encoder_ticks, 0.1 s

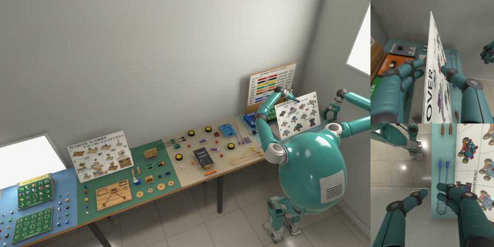R joints 110 136 -72 130 126 -90 18, 275 -398 1010, 0 20 -98, 100 7 2, 17, tips 0 -18 145, 12 17 147, -12 17 147. L joints 117 13 -50 57 -79 63 -110, 520 -291 1072, -5 -80 -60, -99 -4 13, 33, tips 0 25 145, 12 -24 147, -12 -24 147. Torso joints 399. Base. Camera -727 1024 2305, 73 -20 -66, -33 -94 -8
3300,3595,1228,3527,3487,1021,2249,17,0,-18,145,12,17,147,-12,17,147,3380,2195,1475,2693,1150,2762,801,33,0,25,145,12,-24,147,-12,-24,147,399,0,0,2048

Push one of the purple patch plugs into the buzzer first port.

3299,3595,1228,3527,3487,1021,2249,18,0,-19,145,12,17,147,-12,17,147,3380,2195,1475,2692,1150,2763,801,24,0,21,145,12,-20,147,-12,-20,147,399,0,0,2048
